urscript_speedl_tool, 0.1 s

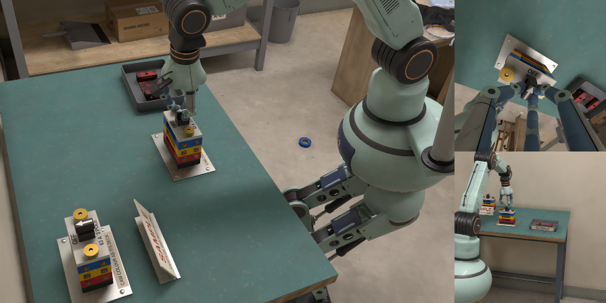R -44 668 854, -1 100 8, -41 -8 91, 10, tips 0 -16 145, 7 10 147, -6 10 147. Camera 796, 6 68 74, 100 -9 0

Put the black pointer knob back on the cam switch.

speedl(in_tool([0.000, 0.000, 0.000, 0.00, 0.00, 0.00]), a=5)
rq_move(255)
set_thumb([0.000, 0.000, 0.000])
set_index([0.000, 0.000, 0.000])
set_middle([0.000, 0.000, 0.000])
